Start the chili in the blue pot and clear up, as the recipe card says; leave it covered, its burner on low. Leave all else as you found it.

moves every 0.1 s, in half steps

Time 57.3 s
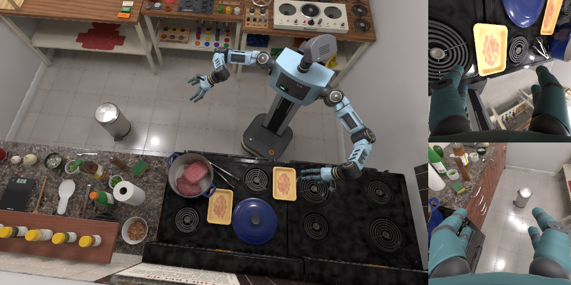C569 R466790441421560488484499599104t519440631i519560631m481560631r481440631e509794515 L630811317449586505415449509111t518566631i519434631m481434631r481566631e704794368

R557568386502476494500e489520434 L503492503
R556568388502476494500e492516434
R555568390501478496500 L502498501
R553568391499478494500e499520432
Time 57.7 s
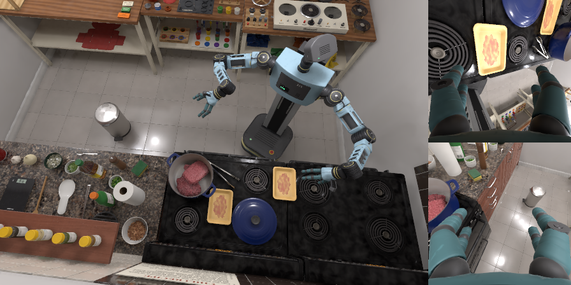C569 R476802420425563479471497596105t519439631i519560631m481560631r481440631e508798503 L631810317449586505415449509111t518566631i519434631m481434631r481566631e703794368

R546558409499482494500e500514443
R536542431500484497500e500504459 L500498503
R520524462e502504473
hold
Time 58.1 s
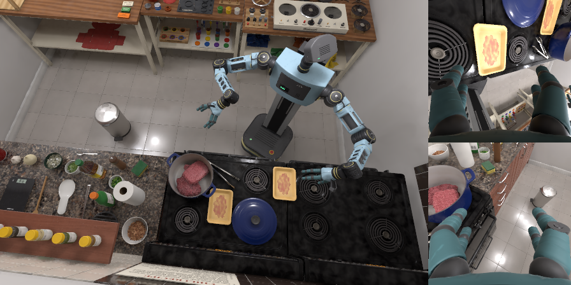C569 R481809408428564473464498593105t519439631i519560631m481560631r481440631e508799495 L631810317449586506415449509111t518566631i519434631m481434631r481566631e703794368

hold
hold
hold
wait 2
B501499500
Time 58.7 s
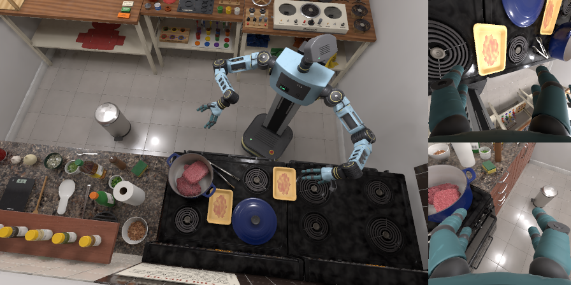C569 R481809408428564473463498593105t519439631i519560631m481560631r481440631e508800494 L631810317449586506415449509111t518566631i519434631m481434631r481566631e703794368

B503496500
B506492500
B509488500
B512484500
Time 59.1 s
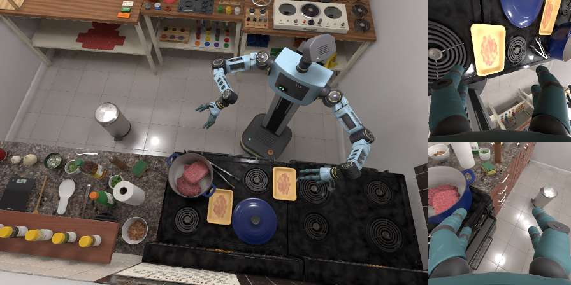C569 R478809408428564473463498593105t519439631i519560631m481560631r481440631e504800494 L628810317449586506415448509111t518566631i519434631m481434631r481566631e700794368

B515479500
B518475500
B521472500
B524468500
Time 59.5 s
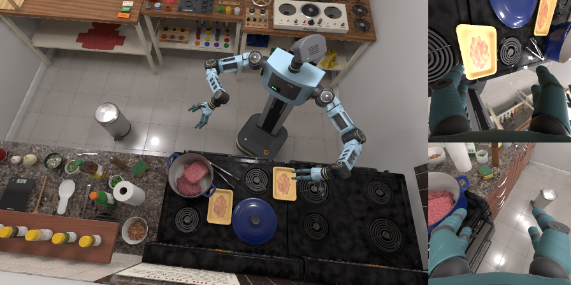C569 R466809408428564473463498593105t519439631i519560631m481560631r481440631e492800494 L615810317449586506415449509111t518566631i519434631m481434631r481566631e688794368

B526464499
B529460499
B531458500
B534455500
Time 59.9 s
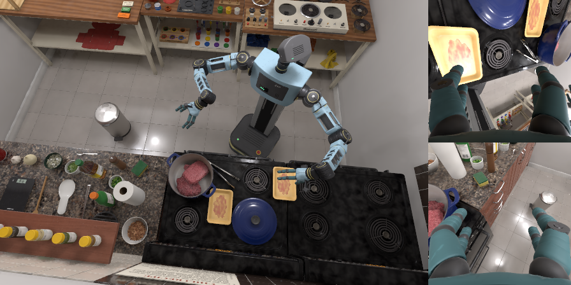C569 R446809408428564473463498593105t519439631i519560631m481560631r481440631e473800494 L595810316449586506415449509111t518566631i519434631m481434631r481566631e668794367

B536451500
B538448500
B540446500
B541444499
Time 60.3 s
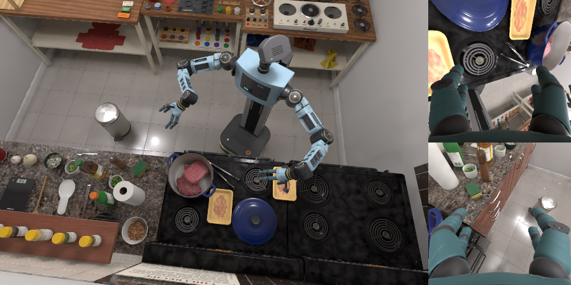C569 R420809408428564473463498593105t519439631i519560631m481560631r481440631e447800494 L569810316449586506415449509111t518566631i519434631m481434631r481566631e642794367

B543442499
B544441500
B545440500
B546438500
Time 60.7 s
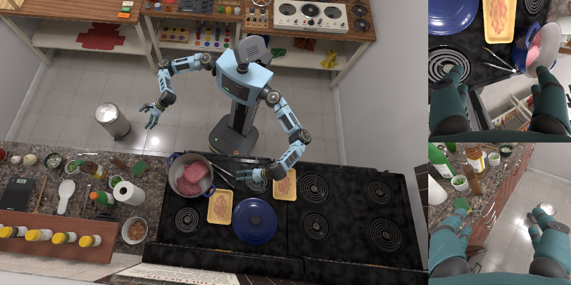C569 R390809408428564473463498593105t519439631i519560631m481560631r481440631e416800494 L539810316449586506415449509111t518566631i519434631m481434631r481566631e612794367

B547437499
B547436499
B547436500
B547436500
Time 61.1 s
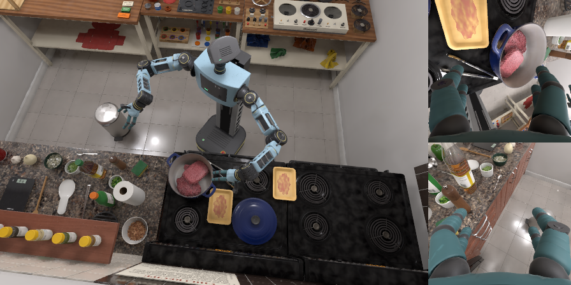C569 R357809408428564473464498593105t519439631i519560631m481560631r481440631e384800494 L506810316449586506415449509111t518566631i519434631m481434631r481566631e579794367

B547437500
B546437499
B546438500
B545439500
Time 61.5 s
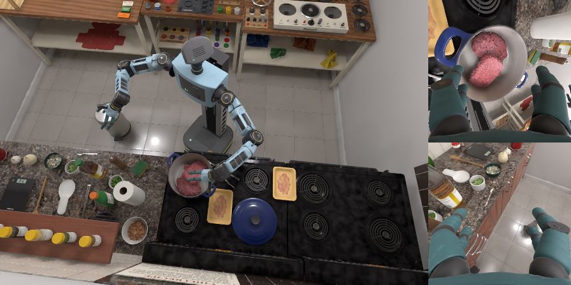C569 R324809408428564473464498593105t519439631i519560631m481560631r481440631e351800494 L473810316449586506415449509111t518566631i519434631m481434631r481566631e546794367

B544441500
B542443499
B541445499
B539447500
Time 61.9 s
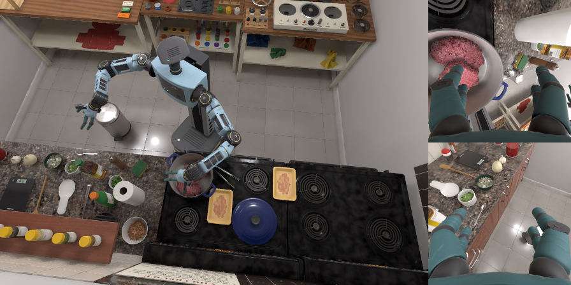C569 R295809408428564473464498593105t519439631i519560631m481560631r481440631e322800494 L443810316449586506415449509111t518566631i519434631m481434631r481566631e517794366

B538449500
B535452500
B533454500
B531458500
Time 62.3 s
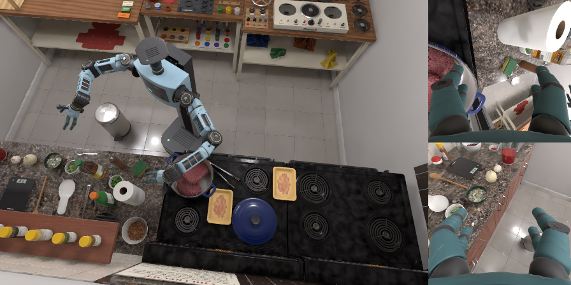C569 R269810408428564473464498593105t519439631i519560631m481560631r481440631e297800494 L418810316449586506415449509111t518566631i519434631m481434631r481566631e492794366

B529461500
B526465499
B523468500
B521472500
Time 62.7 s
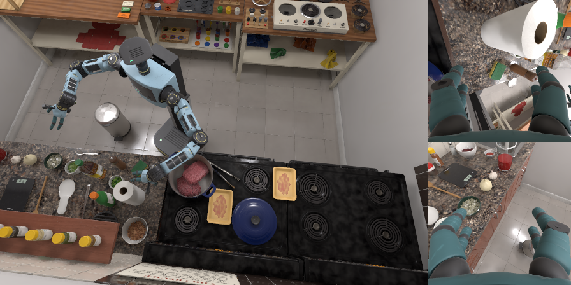C569 R251810408428564474464498593105t519439631i519560631m481560631r481440631e278800494 L399810316449586506415449510111t518566631i519434631m481434631r481566631e473794366

B518476500
B515481500
B511485500
R504498501500500500500 B508489500
